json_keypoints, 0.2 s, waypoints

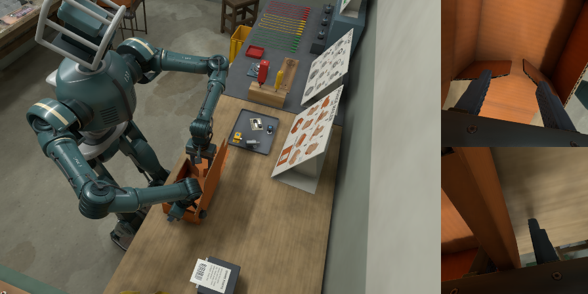R 425 -153 24, -35 -13 -93, 19 -98 7, 36. L 425 65 86, 3 0 -100, -98 -19 -3, 59. Base. Camera 804 -584 1100, -27 58 -77, 88 47 5
{"right": {"points": [466.7, -136.5, 135.7, 419.7, -125.2, 22.4, 430.6, -180.0, 26.2]}, "left": {"points": [421.8, 64.4, 206.3, 386.7, 57.2, 85.2, 464.0, 72.1, 87.5]}, "base": [0.0, 0.0, 0.000]}

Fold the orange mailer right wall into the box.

{"right": {"points": [470.3, -135.5, 121.2, 415.7, -132.2, 10.8, 428.3, -186.3, 17.1]}, "left": {"points": [423.2, 64.7, 197.2, 388.3, 58.6, 76.0, 465.9, 73.2, 78.6]}, "base": [0.0, -0.1, 0.000]}
